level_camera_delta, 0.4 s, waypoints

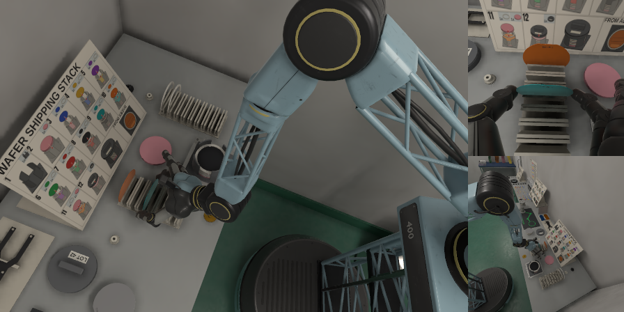R -51 947 326, -66 71 24, 34 -1 94, 97, tips 0 -63 176, 30 119 162, 0 56 178, -30 118 163. Camera 1008, 17 88 44, 98 -19 0

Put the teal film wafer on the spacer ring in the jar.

R500474500500500500485t500503500i500497502m500497500r500498501
